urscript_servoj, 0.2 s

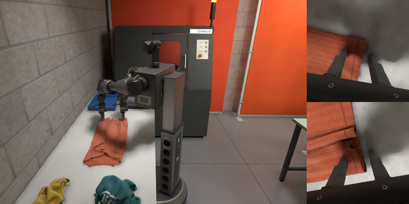R joints 82 6 -119 99 -56 -9 -33, 413 -42 17, -7 10 -99, 55 -83 -12, 44. L joints 80 -9 -123 45 -66 14 1, 581 60 15, -5 9 -99, 53 -84 -10, 44. Torso joints 797. Base. Camera -676 1376 934, 44 -81 -39, -88 -48 1
servoj([1.4263, 0.1128, -2.0725, 1.7294, -0.9713, -0.1552, -0.5781]) # right
rq_move(154) # right
servoj([1.3941, -0.1632, -2.1401, 0.7790, -1.1598, 0.2418, 0.0205]) # left
rq_move(152) # left
set_torso([0.797])
set_base([0.000, 0.000, 0.0000])

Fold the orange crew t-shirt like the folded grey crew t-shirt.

servoj([1.4242, 0.1122, -2.0736, 1.7249, -0.9697, -0.1540, -0.5816]) # right
servoj([1.3866, -0.1683, -2.1455, 0.7663, -1.1555, 0.2447, 0.0163]) # left
set_base([0.000, 0.000, -0.0005])
